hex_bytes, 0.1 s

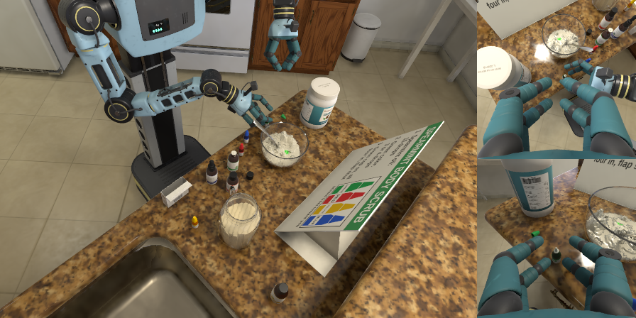R 144 721 727, 84 53 -7, -8 0 -100, 36, tips 19 -26 131, 19 26 131, -19 17 128, -19 -17 128. L 176 562 791, 8 86 -51, -97 -4 -22, 14, tips 19 16 129, 19 -14 129, -19 -14 128, -19 13 128. Base. Camera 1681, 6 80 60, 100 -7 0

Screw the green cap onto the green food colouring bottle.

86C84C6FF7F47E2810ACF80080080080080080080081A8068007E68078297A49348136C37CEE6080085482480078483A80078783A80088283A800800800
